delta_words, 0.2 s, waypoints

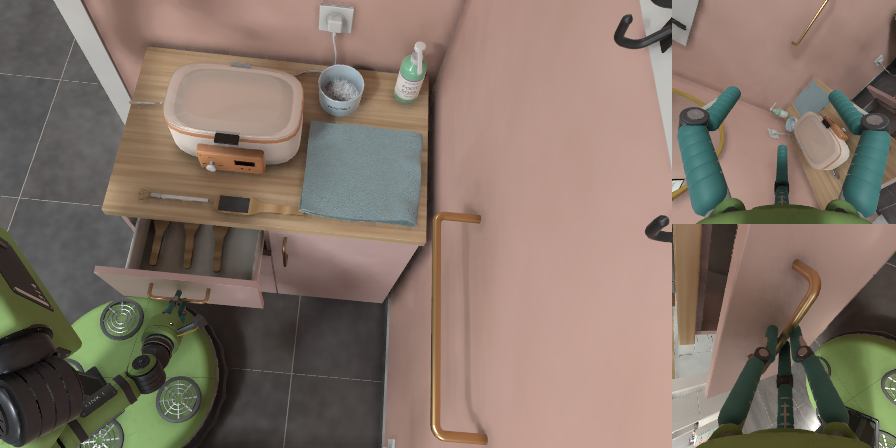R -303 1249 299, 7 57 82, 84 41 -35, 16. L -419 575 560, 94 28 -21, -31 38 -87, 102. Camera 1396, 6 92 38, 100 -7 0

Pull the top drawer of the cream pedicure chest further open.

R left 5 down 1 near 61 tipaway 0 close 8 L near 1 tipaway 0
